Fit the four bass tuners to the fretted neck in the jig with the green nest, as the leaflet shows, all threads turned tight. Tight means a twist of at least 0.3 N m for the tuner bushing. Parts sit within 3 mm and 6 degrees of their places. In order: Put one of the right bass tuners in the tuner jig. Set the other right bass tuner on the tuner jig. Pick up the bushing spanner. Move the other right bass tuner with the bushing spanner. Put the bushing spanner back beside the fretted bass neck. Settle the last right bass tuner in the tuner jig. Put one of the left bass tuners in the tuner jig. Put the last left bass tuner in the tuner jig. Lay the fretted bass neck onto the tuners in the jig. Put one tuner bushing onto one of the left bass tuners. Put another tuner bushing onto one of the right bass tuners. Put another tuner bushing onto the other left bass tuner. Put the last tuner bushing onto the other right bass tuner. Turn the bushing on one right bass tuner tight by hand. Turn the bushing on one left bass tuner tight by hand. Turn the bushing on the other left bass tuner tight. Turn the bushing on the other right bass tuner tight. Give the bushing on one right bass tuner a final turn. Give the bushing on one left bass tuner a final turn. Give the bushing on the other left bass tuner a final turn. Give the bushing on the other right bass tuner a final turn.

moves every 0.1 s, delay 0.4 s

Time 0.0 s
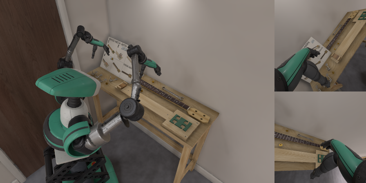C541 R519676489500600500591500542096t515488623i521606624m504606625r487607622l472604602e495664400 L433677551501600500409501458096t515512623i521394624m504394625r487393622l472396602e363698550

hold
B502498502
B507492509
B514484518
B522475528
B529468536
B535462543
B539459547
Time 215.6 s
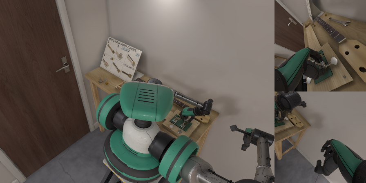C541 R636709384499600500550500587018t517524606i517570608m507543574r490541566l479539559e579643294 L585747458500600500574500433022t514472624i523434625m505435625r490457556l478458551e525685465

L500502497513504499500
L500503495517504499500e507493488
L499503495516504499500e509493487
L500504497511503499500
L500505498
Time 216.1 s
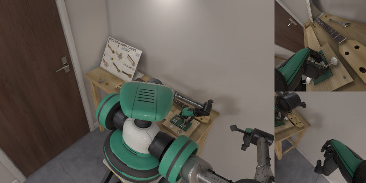C541 R636709384499600500550500587018t517524606i517570608m507543574r490541566l479539559e579643294 L585748458501600508572505431022t515472624i523434625m505435625r490457556l478458551e526685463

L500504495
L499502491499499500500
L499502493493500500500
L499503496488500500500e493509511
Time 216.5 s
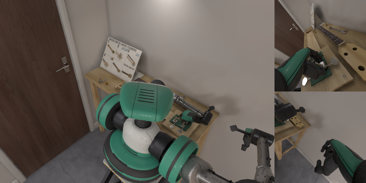C541 R636709384499600500550500587018t517524606i517570608m507543574r490541566l479539559e579643294 L585749457502597523570515430022t515472624i523434625m505435625r490457556l478458551e529683460

L499503500486500500500e489513515
L499504503486500499500
L499504503490500499500
L499504502e496507505
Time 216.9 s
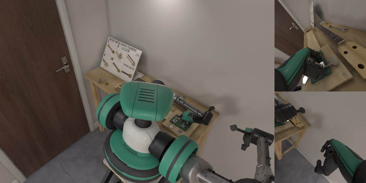C541 R636709385499600500550500587018t517524606i517570608m507543574r490541566l479539559e579643294 L585750456502599513570508429022t516471624i524434625m505435625r490457556l478458551e528685461

Le499507501
hold
hold
Lt500486496i499507498m500507498
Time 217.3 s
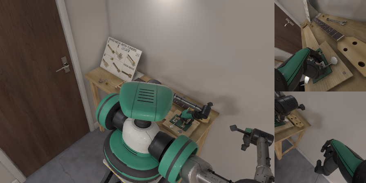C541 R635709384499600500550500587018t517524606i517570608m507543574r490541566l479539559e579643294 L585750456503600502570500429022t515472624i524434625m505435625r490457556l478458551e525688465

Lt500499500i500500501m500501500
Lt500501500i500499500m500499500
Lt500501500i500498500m500498500
Lt500502500i500497500m500497500
Lt500503500i500497500m500497500
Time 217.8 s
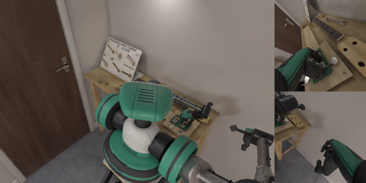C541 R635709384499600500550500587018t517524606i517570608m507543574r490541566l479539559e579643294 L585750457503600503570500429023t515473624i523434625m505435625r490457556l478458551e525688465

Lt500509500i500491500m500491500r500502504l500501503
Lt500510500i500490500m501490501
L500503501t499510501i500490500m501490501r500502507l501502506
Lt499508501i500493500r500500504l500501503
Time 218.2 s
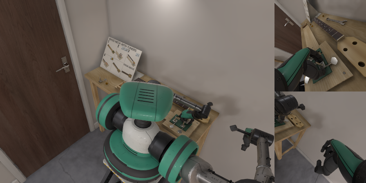C541 R635709384499600500550500587018t517524606i517570608m507543574r490541566l479539559e579643294 L585750456503600503570499429026t516474624i523432625m505433625r490457556l478458551e525688466

L500493501i501495500m501494501r500500504
L500475501t500503500i500501500m501498501r500501504l500500504e499479502
L492460507499500501500t500493499i500502500m500502500e494464508
L478457516499500502500t501481497i499508499m500508498r500501500l501500501e482457518
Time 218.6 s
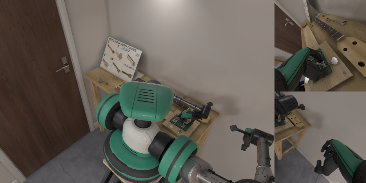C541 R635709384499600500550500587018t517524606i517570608m507543574r490541566l479539559e579643294 L585750457503600503570500429042t515481624i523422625m506425625r490459562l479461556e525688466

L463468527498500503500t500497500i500503500m500503500r500500501l501500501e469459527
L451483537498499502500t500495499i500504500m500504499r500499500l501500500e459455529
Re499499500 L445494542t500508501i501500501m500498501r500500501e452453526
L442498543499498501500t500505501e449458521
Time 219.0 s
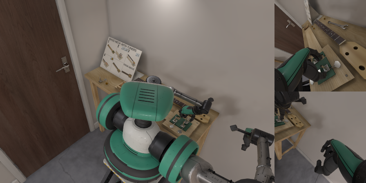C541 R636709384499600500550500587018t517524606i517570608m507543574r490541566l479539559e579643294 L580736460502600502570500429032t515474623i523425625m506427624r490460565l479461559e521677469

L441499542e446473521
L441499542e442487522
L442499542500499501500e440495520
L442500543e439500516
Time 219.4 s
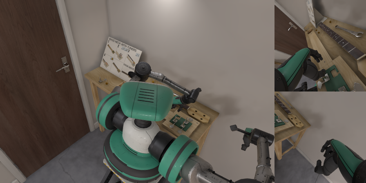C541 R636709384499600500550500587018t517524606i517570608m507543574r490541566l479539559e579643294 L561734474501600500571499429037t515478624i524426625m506426625r490460566l479461559e503659480

L442500543500499501500e436506513
L442501542e435512509
L442500542500499501500
L442500542
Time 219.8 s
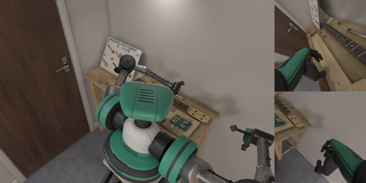C541 R636709384499600500550500587018t517524606i517570608m507543574r490541566l479539559e579643294 L535733493501600500572499430039t515480624i524426626m506426625r490460566l479461559e479656487

L442501542500499501500
L443501542e442531490
Re500502499 L443500542501498501500e445537486
L442500542e450539483
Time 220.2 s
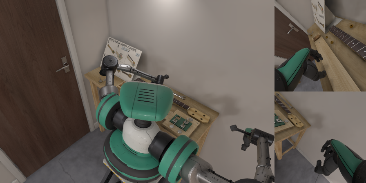C541 R636709384499600500550500587018t517524606i517570608m507543574r490541566l479539559e579643294 L512733510501600499572499431039t515480624i524426626m506426625r490460566l479461559e452661489

L442501542
L442500543501499501500
L442500543
L441500543500499501500
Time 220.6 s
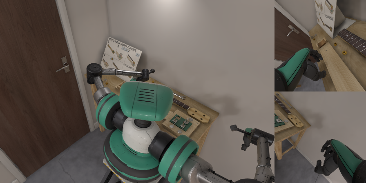C541 R635709384499600500550500587018t517524606i517570608m507543574r490541566l479539559e579643294 L492733524501600499573499432039t515480624i524426626m506426625r490460566l479461559e430675483

L441500543
L441500543501498501500
L442500542
L442499543
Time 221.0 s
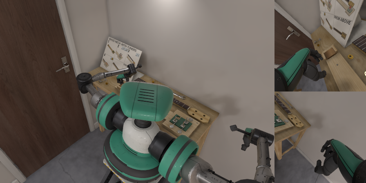C541 R635709384499600500550500587018t517524606i517570608m507543574r490541566l479539559e579643294 L469733541501600499574499433039t515480624i524426626m506426625r490460566l479461559e418684475

L441500543
L441500543501499500500
L444507540
L450517537501499501500
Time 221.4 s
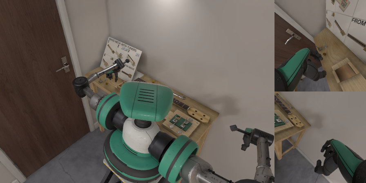C541 R635709384499600500550500587018t517524606i517570608m507543574r490541566l479539559e579643294 L446734558500600499575499434039t515480624i524426626m506426625r490460566l479461559e415687472

L461520528
L477513516
L490505507
hold
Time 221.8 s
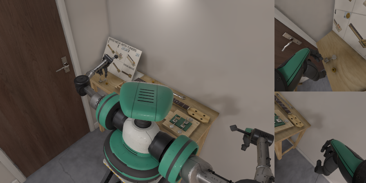C541 R635709384499600500550500587018t517524606i517570608m507543574r490541566l479539559e579643294 L422738575501600499576498435039t515480624i524426626m506426625r490460566l479461559e418684476

hold
hold
hold
hold
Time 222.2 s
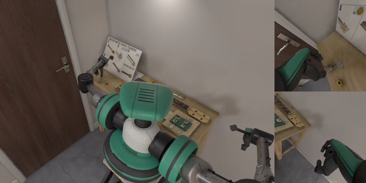C541 R635709384499600500550500587018t517524606i517570608m507543574r490541566l479539559e579643294 L418740578500600499576500435039t515480624i524426626m506426625r490460566l479461559e421684478

L501515501
L503529501501500500500
L502534500
L501527500
L500519500
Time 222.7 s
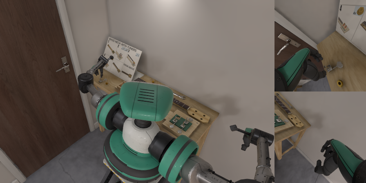C541 R635709384499600500550500587018t517524606i517570608m507543574r490541566l479539559e579643294 L418742578500600500576500435039t515480624i524426626m506426625r490460566l479461559e421684478

L500513500
hold
L500502500
hold
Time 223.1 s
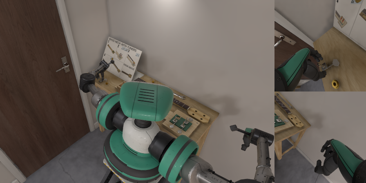C541 R635709384499600500550500587018t517524606i517570608m507543574r490541566l479539559e579643294 L419753579500600500576500435039t515480624i524426626m506426625r490460566l479461559e423685480

hold
L501499499t500494500i500506500m500505500
L502499498500499500500
Li500506500m500505500
Lt500495500i500506500m500505500
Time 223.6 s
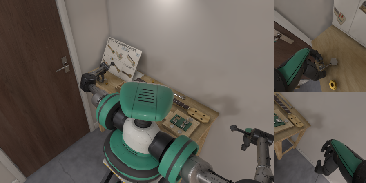C541 R635709384499600500550500587018t517524606i517570608m507543574r490541566l479539559e579643294 L419756579500600500576500435039t515480624i524426626m506426625r490460566l479461559e424685480

Lt500496500i500506500m500505500
Lt500496500i499501500m500505500
L500500500t500498499i499503499m500500499
Lt501487497i499507498m500504498r500500499l500500499
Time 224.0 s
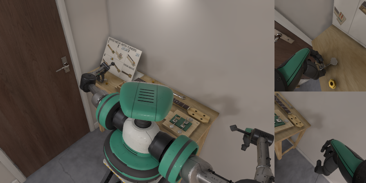C541 R636709384499600500550500587018t517524606i517570608m507543574r490541566l479539559e579643294 L420755578500600501577500436027t515474625i524433626m506431625r490460566l479461559e424685480

Lt502477492i498513496m499509496r500500497l500500497
Lt503471489i498516495m499513495
Lr500500497
Lt503473490i498516495m500513495r500500497l501499498
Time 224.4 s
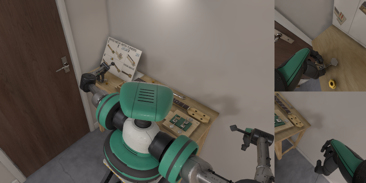C541 R636709384499600500550500587018t517524606i517570608m507543574r490541566l479539559e579643294 L420755578500600500577500436025t515473625i524434626m507433625r490460566l479461559e424685480

Ll501499498
Lr500500497l500499498
hold
L500489500r500499497l500500498
L501471499
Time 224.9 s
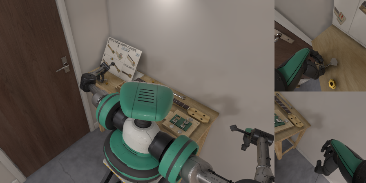C541 R635709384499600500550500587018t517524606i517570608m507543574r490541566l479539559e579643294 L420756578500600500577500436022t515471624i524435626m507434625r490460561l479460555e424685480

L508455494
L521449485t504473490r499499498l500499498
L535457475
L547473466
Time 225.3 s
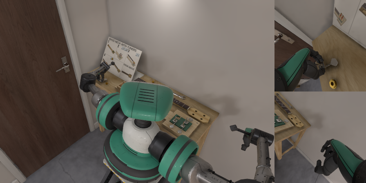C541 R635709384499600500550500587018t517524606i517570608m507543574r490541566l479539559e579643294 L420748578500600501577500436022t515471624i524435626m507434625r490459558l479460553e422685479

L555489461499501500500r500498499
L558497459
L558500458
L558501458
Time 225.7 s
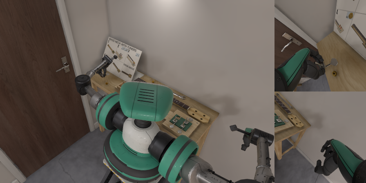C541 R635709384499600500550500587018t517524606i517570608m507543574r490541566l479539559e579643294 L432734569500600501577501436022t515472624i524435626m507434625r490459556l478459551e416685474

L559501458
L559501458
L559501458499501500500
L559500458e523489519
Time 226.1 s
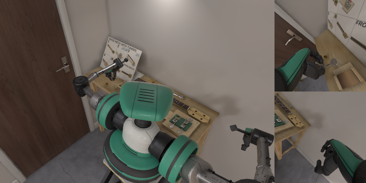C541 R635709384499600500550500587018t517524606i517570608m507543574r490541566l479539559e579643294 L458733551500600501576501435022t515472624i524435626m507434625r490457556l478458551e416685473

L559500457e529486521
L559500457e535484522
Re500499500 L558502457e541485522
Re499504500 L559501458e547485521
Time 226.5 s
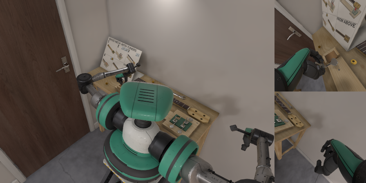C541 R636709384499600500550500587018t517524606i517570608m507543574r490541566l479539559e579643294 L478733537499600501576501435022t515472624i524435626m507434625r490457556l478458551e422683479

L559501458499501500500e552487519
L559501458e556484516
Re500501500 L559500457e562475509
L558500457e566469502
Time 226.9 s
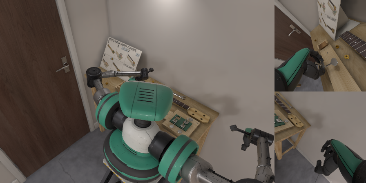C541 R635709384499600500550500587018t517524606i517570608m507543574r490541566l479539559e579642294 L505733518500600501575501434022t515472624i524435626m507434625r490457556l478458551e438676488

L558500458e569471495
L558500458e567476489
L558500458499501499500e567480482
L558500458e566485476
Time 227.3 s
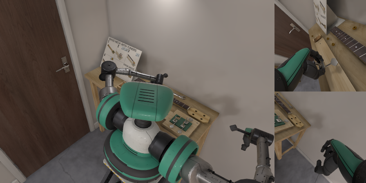C541 R636709384499600500550500587018t517524606i517570608m507543574r490541566l479539559e579643294 L528733502500600501575501434022t515472624i524435626m507434625r490457556l478458551e463667492

L558501458e563489471
L557501458e562493465
L553508461e555503466
L546518467
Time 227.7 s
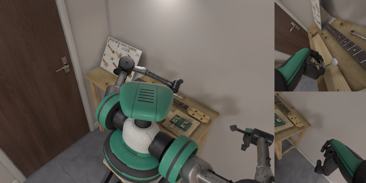C541 R636709384499600500550500587018t517524606i517570608m507543574r490541566l479539559e579643294 L551734485500600501575501433022t515472624i524435626m507434625r490457556l478458551e490659486

L532528477500501499500
L515532489
L503527498
L499516501
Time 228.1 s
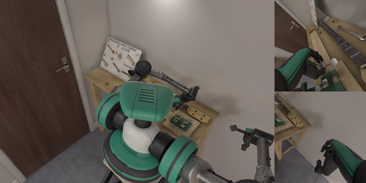C541 R636709384499600500550500587018t517524606i517570608m507543574r490541566l479539559e579643294 L570737472499600500575501433022t515472624i524435626m507434625r490457556l478458551e513660473

L499506500
hold
L500500500
hold
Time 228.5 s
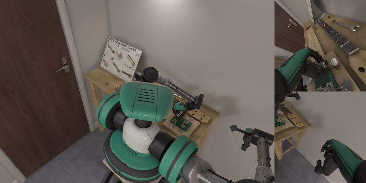C541 R636709384499600500550500587018t517524606i517570608m507543574r490541566l479539559e579643294 L574747469500600500574500433022t515472624i524435626m507434625r490457556l478458551e518667470

hold
hold
L499500498506500499500
L499500497513500499500e508501492
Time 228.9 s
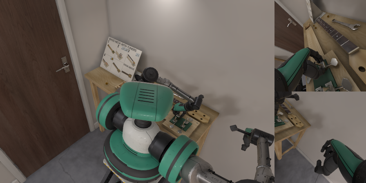C541 R636709384499600500550500587018t517524606i517570608m507543574r490541566l479539559e579643294 L574748469500600500574500433022t515472624i524435626m507434625r490457556l478458551e518667471

L500501495517500499500
L500502496516500499500e514494481
L500503498511500499500e512488480
L499504499e508491486
L500504494e507488483
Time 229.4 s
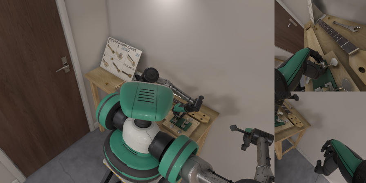C541 R635709384499600500550500587018t517524606i517570608m507543574r490541566l479539559e579643294 L574748469501599512574507433022t515472624i524435626m507434625r490457556l478458551e521668468

L500501491498500500500e508483479
L500501494494500500500e501490493
L499502498488500500500e491501514
L498503502485499499500e486511527
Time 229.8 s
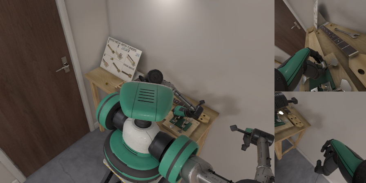C541 R636709384499600500550500587018t517524606i517570608m507543574r490541566l479539559e579643294 L574749468502597524574515435022t515472624i524435626m507434625r490457556l478458551e525663461

L499503504486500499500e485515527
L500503504491500500500e488514520
L500503503496500500500e494510511
Le499506504
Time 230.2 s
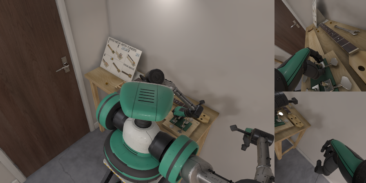C541 R636709384499600500550500587018t517524606i517570608m507543574r490541566l479539559e579643294 L574750467502599514574508434022t516471624i524434626m507434625r490457556l478458551e522662463

hold
hold
hold
Re503506496
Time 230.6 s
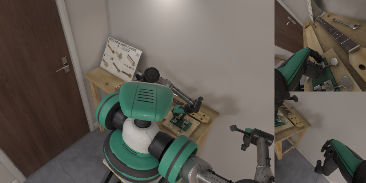C541 R635709384499600500550500587018t517524606i517570608m507543574r490541566l479539559e579643294 L574750467503600503575500433022t515471624i524435626m507434625r490457556l478458551e519666468

Re508519491
Re511529487
Re512534487
R501500500e512534489
Re512533492
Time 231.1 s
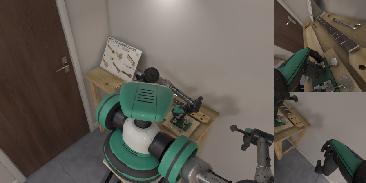C541 R635709384500600500550500587018t517524606i517570608m507543574r490541566l479539559e581646292 L574750468503600503575500433022t515472624i524435626m507434625r490457556l478458551e519665468

Re511532494
Re510530496
Re509528497
Re509526499
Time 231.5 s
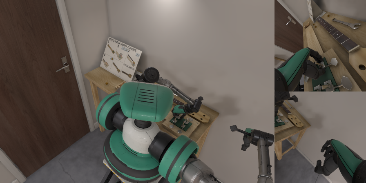C541 R636709384499600501550500587018t517524606i517570608m507543574r490541566l479539559e585660288 L574750468503600503575500433022t515472624i524435626m507434625r490457556l478458551e519666469

Re508524500
R500500500e507522501
R500500500e505520500
R500500501500500500500e506518503
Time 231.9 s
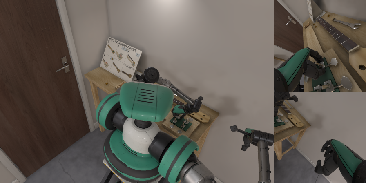C541 R635709384499600500550500587018t517524606i517570608m507543574r490541566l479539559e589671287 L574750468503600503575500433022t515472624i524435626m507434625r490457556l478458551e519666469

R500500501e505514503
hold
hold
hold
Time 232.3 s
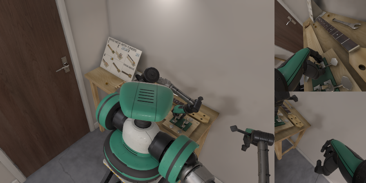C541 R636709384500600500550500587018t517524606i517570608m507543574r490541566l479539559e591679287 L574750468503600503575500433022t515472624i524435626m507434625r490457556l478458551e519665468

hold
Rt500499502i500502503m500500502
Rt501493510i500510512m499501514
Rt502480517i501523517m498517537
Rt502470515i505530513m499541547
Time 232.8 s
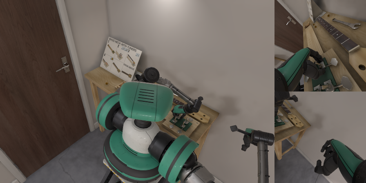C541 R636709384500600500549500587018t517524606i517570608m507543574r490541566l479539559e592681287 L574750468503600503575500433022t515472624i524435626m507434625r490457556l478458551e519666469

Rt499472507i506522505m501553536
Rt497483501i506510500m502547516
Rt497492499i503504499m501529503
hold
hold
